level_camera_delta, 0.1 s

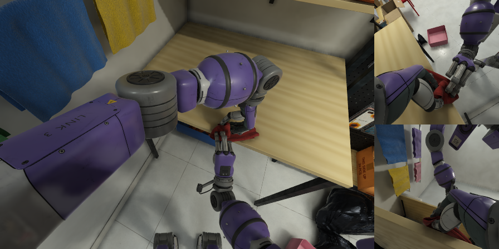R 114 517 274, 2 0 100, 0 -100 0, 4, tips 13 38 124, 24 52 126, 6 60 124, -10 43 56. L 140 490 301, -57 80 19, -71 -60 36, 22, tips 15 -29 124, 21 -67 124, 4 -65 125, -13 -65 122. Base. Head 0 58. Camera 1333, 0 85 53, 100 0 0

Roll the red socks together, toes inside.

R500500500500500500496t504518493i497487496m500495498r500500500 L507494500497499493499t500500500i500502500m500500500r500500500 B500500500
